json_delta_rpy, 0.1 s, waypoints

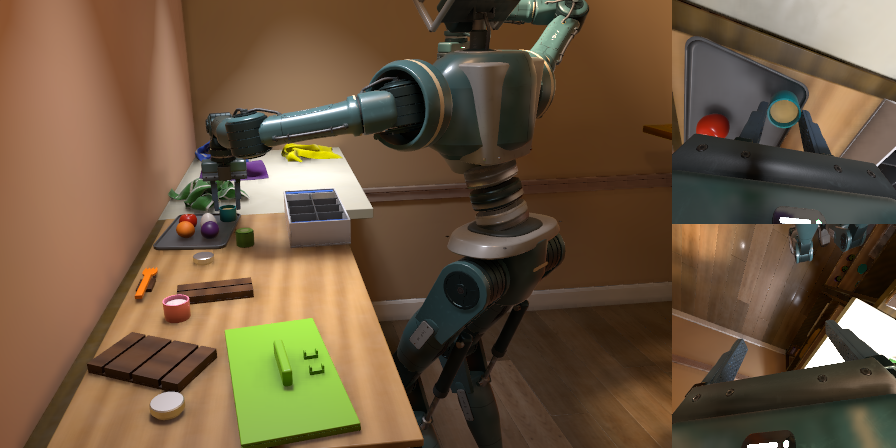R 296 -293 1160, 0 0 -100, 0 100 0, 110. L 541 341 895, 0 0 -100, -55 -84 0, 44. Base. Camera -722 1138 1332, 69 -65 -32, -69 -72 -2

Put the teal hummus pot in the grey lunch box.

{"left": {"position": {"x": -1.6, "y": -1.4, "z": 52.7}, "rotation": {"roll": 0.1, "pitch": 0.4, "yaw": -0.4}, "grip": 0.38}, "base": {"forward": -0.2, "left": -0.1, "turn_left": 0.0}}
